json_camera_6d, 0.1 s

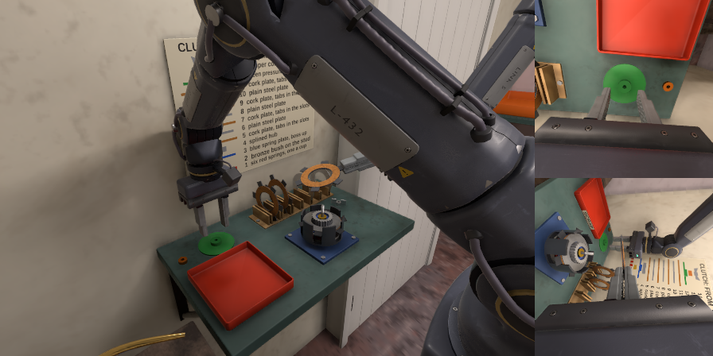R 163 -25 589, -94 33 2, -29 -81 -52, 2. L -115 102 627, 4 90 44, -78 30 -54, 41. Base. Camera 408, -4 -90 -43
{"right": {"position": [0.163, -0.025, 0.589], "rotation": [0.156, 0.494, -0.856, -0.288, -0.806, -0.517], "gripper": 0.002}, "left": {"position": [-0.115, 0.102, 0.627], "rotation": [0.621, 0.318, -0.717, -0.783, 0.301, -0.544], "gripper": 0.041}, "base": [0.000, 0.000, 0.000]}

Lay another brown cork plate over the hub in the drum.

{"right": {"position": [0.170, 0.011, 0.598], "rotation": [0.150, 0.443, -0.884, -0.189, -0.865, -0.465], "gripper": 0.000}, "left": {"position": [-0.115, 0.102, 0.627], "rotation": [0.621, 0.318, -0.717, -0.783, 0.301, -0.544], "gripper": 0.041}, "base": [0.000, 0.000, 0.000]}
